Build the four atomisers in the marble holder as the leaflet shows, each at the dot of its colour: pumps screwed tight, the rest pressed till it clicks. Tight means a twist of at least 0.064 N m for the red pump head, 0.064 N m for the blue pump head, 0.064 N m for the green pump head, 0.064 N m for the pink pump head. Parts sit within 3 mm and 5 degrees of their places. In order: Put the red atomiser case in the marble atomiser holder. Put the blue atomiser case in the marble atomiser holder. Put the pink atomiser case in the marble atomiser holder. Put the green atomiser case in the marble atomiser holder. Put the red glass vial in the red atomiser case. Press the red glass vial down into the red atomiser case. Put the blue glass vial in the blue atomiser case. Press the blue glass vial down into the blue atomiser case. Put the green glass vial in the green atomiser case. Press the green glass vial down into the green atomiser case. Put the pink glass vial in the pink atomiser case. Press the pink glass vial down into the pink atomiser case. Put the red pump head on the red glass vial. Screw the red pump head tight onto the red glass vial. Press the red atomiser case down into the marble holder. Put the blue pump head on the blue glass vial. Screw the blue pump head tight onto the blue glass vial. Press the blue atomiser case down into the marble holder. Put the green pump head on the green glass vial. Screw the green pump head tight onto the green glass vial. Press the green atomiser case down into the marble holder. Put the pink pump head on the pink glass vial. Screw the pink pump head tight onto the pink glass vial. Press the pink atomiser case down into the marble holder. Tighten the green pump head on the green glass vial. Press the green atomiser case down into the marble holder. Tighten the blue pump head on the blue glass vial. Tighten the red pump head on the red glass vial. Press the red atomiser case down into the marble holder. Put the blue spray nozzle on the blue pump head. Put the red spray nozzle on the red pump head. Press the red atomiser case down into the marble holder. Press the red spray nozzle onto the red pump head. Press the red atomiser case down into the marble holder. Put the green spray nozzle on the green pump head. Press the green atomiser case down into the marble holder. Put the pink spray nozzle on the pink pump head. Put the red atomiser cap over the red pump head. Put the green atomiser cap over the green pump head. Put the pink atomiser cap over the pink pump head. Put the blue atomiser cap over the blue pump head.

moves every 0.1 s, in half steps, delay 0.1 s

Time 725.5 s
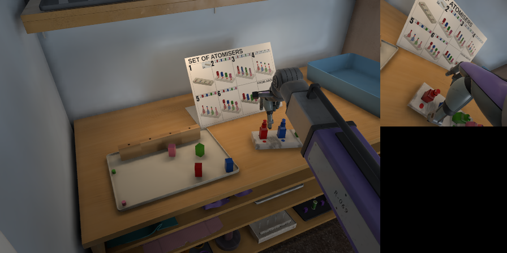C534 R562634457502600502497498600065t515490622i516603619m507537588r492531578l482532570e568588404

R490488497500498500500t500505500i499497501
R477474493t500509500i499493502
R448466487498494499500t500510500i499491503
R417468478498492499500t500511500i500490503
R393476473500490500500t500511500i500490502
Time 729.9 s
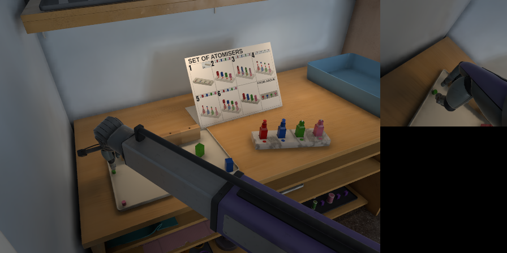C534 R424653422500600499458501591006t515530622i515565623m506536587r491532579l481532571e459603383

R502526499
R503520497
R502514499
R502508499
hold
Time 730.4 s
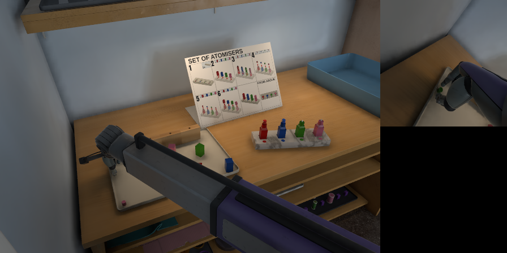C534 R424659422500600500458500591006t515530622i515565623m506536587r491531579l481532571e459608382

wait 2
Rt500503500i501497499
Rt500504500i501495499
Ri500498500
Rt499504501i499503501
Ri499503500
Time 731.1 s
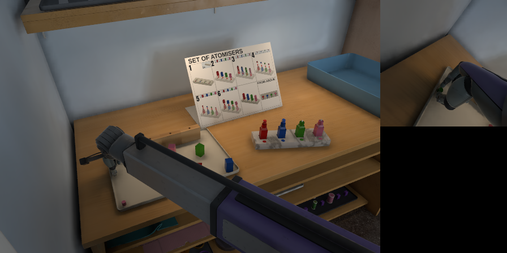C534 R424659422500600500458500591001t515533622i516561622m506536587r491532579l481532571e459609382

Rt500504500i500499500
Rt500505500i500498500
Rt500506499i500501500
Rt500501499i500503500
Rt501505498i501497500m500499498r501499497l501500498
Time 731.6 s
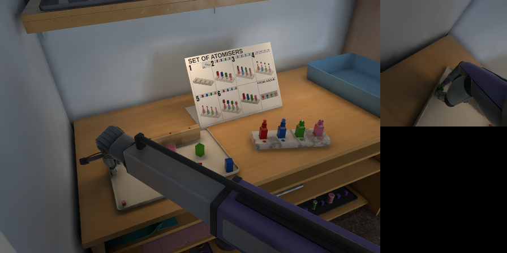C534 R424659422500600500458500591000t515538623i515564622m506536587r491532579l481532571e459609382

Rt501506497i501495499m500498496r501499496l502499496
Rt501507498i501493499m500498496
Rm500498496r500499496l502499496
Rm501498496r500499496l501499496
Rt500507498m501498496r500499496
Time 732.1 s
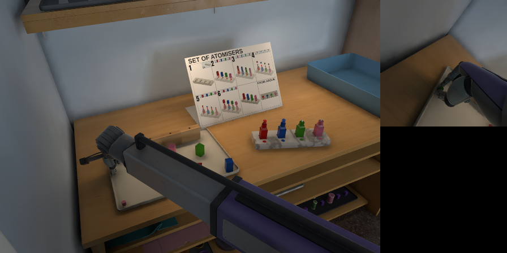C534 R424659422500600500458500591000t515540622i516564622m506535584r492530575l483531566e459609382

Rt500508497m501498496r500499496l501500497
Rm500498496r500499496
R504496501
R510488507m500499496r500500496l500501499
R519480514
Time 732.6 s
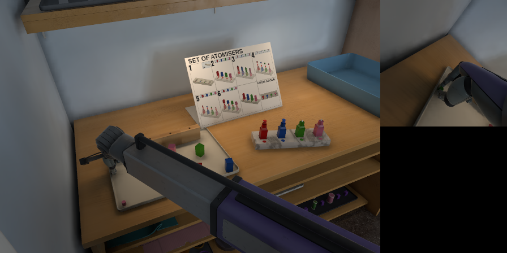C534 R424659422500600500458500591000t515539622i516563622m507534582r492529570l483530562e459609382

R521488514m500499496
R517502511t501508497i500495499m500499496r500500497
R508508507
Rm500499496l501500500
hold
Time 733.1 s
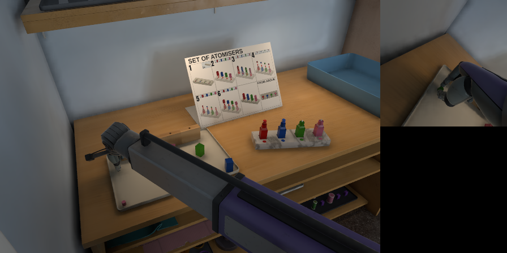C534 R427658425500600500458500591000t515540622i516563622m506533577r492529567l483531560e462608385

hold
hold
R504500499
hold
R502502499
R502502501
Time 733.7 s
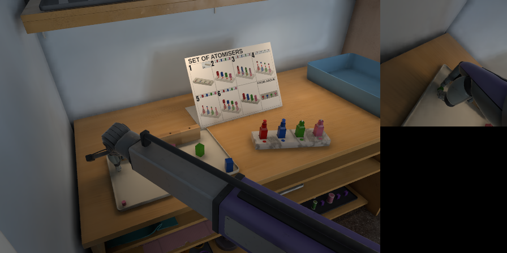C534 R427659425500600500458500591000t515540622i516563622m506532575r492529567l483531559e462609385

R502504501
R502502501
R502498499
hold
hold
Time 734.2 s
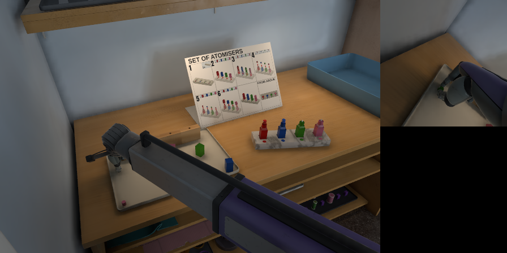C534 R427659425500600500458500591000t515540622i516563622m506532574r492529567l483531559e462609385

R502498501
hold
hold
Rt501506498i501496499
Rt500503499i500498500r500500499
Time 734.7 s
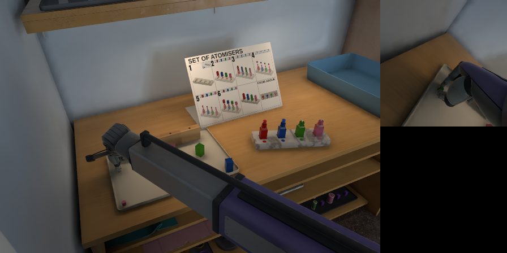C534 R427659425500600500458500591000t515540622i516563622m506532574r492529567l483531559e462609385

Rt500499500i500499500r500500501l500500501
Ri499500500r499500500l499500500
Rt500499500i500501500r500500499l501500500
Rt500499500r500500499l501500500
Rt500498500i499502500l501500500
Rt500496500i499504500
Rt500495500m500501502r500500502l500500502
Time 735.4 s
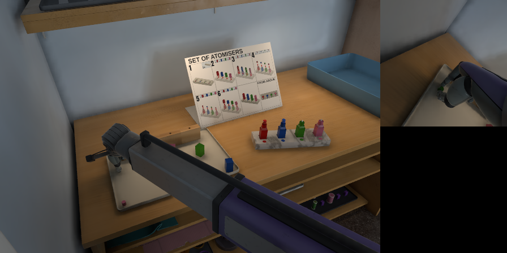C534 R427660425500600500458500591000t515537622i515565623m506532574r492529567l483531559e462609385

Rt500494500i500501500m500500505r499501504l500500505
R502496499i500499500m500500506r499501505l500501509
R502484499i500498500m500500506r499502505
R502466499m500501503r500501503l500501505
R502446499i500499500m500501503r500501503
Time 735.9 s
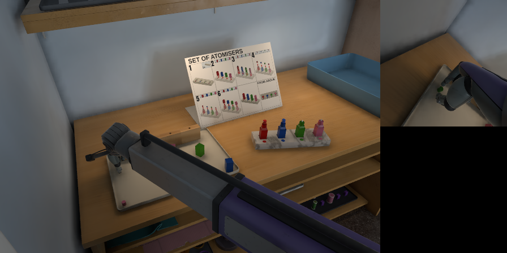C534 R427658425500600500458500591004t515531622i515566623m506533581r492531574l482531567e462609385

R502432501m500501503l500501502
R502434501m500501503r500500502l500501502
R502446501m500501502l500501502
R502468499m500503503
Rl500500502
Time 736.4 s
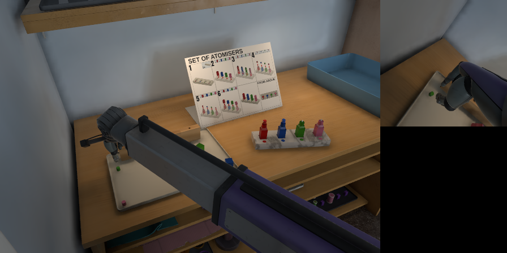C534 R427646425500600500458500591005t514530622i515566623m506534584r492531577l482532569e462597385

hold
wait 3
Rt500497501i500504500m500501502
Rt500486503i502515501m499509516
Rt500472502i504528499m498532532
Rt501466500i507529497m497553533
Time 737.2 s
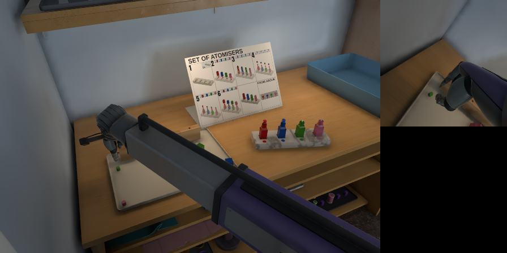C534 R427644425500600500458500591013t514527623i515571623m507538591r492531578l482532571e462596385

Rt501472498i506524496m498554520
Ri505513497m503536505
Rm503520499
hold
Rt500501499i500499500m501499499
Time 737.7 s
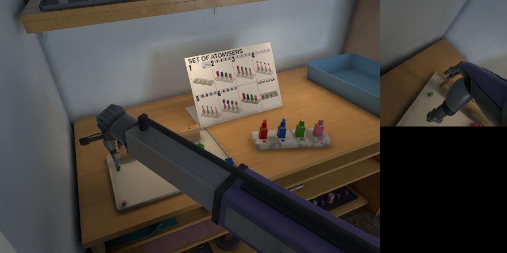C534 R427644425500600500458500591093t515491623i524603619m505600623r492531578l482532571e462596385

R502498501500506500500t500505499i500496501m500493500
R499500502500512500500t500508500i500493502m500489500
R499506502500522500500t500510500i500491503m500489500
R499512502499530502500t500510500m500489500
R500516500500536500500t500511500i500493502m500489500
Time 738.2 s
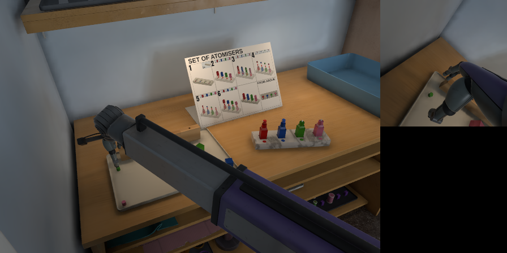C534 R427644425500600500462500593086t515496622i524598621m506595623r492531578l482532571e460597384

R500516500500538500500t499511500i500493501m500489500
R502518499500538500500t499510500i500491501m500489500
R502518499500538500500t500507500i500490500m500489500
R502518499500538500500t500506500i500489500m500488500
R502518501500538500500t500505500i500489500m500489500
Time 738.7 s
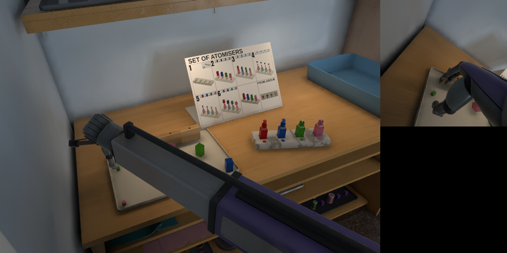C534 R427649425499600500495500600052t515513622i524584623m506576623r492531578l482532571e452601382

R502514501500532500500t500506500i500489500m500495500
R502510501501524498500t500507500i500489500m500497500
R502504499501514498500t500508500i500494500
Rt500508500i500495500
Rt500505500m500499500
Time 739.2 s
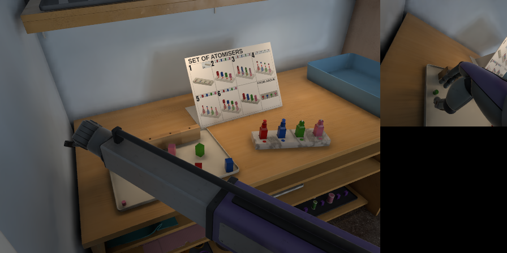C534 R427653425500600500519500598030t515522622i524568623m506566623r492531578l482532571e446604382

Rt500505500
R502498501t500504499i500497500m500498500l501500500
Rt500501500i500499500m501500500
Rt500501500m500501500
Ri500501500m500501500
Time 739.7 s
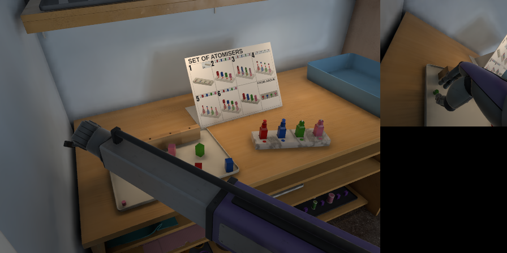C534 R426653425500600500520500598020t515529622i524564623m506564623r492531578l482532570e445604382

R502498499t500501500i500502500
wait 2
R502498501
hold
R502502501
R502510501499498502500
R502520501
R504522499
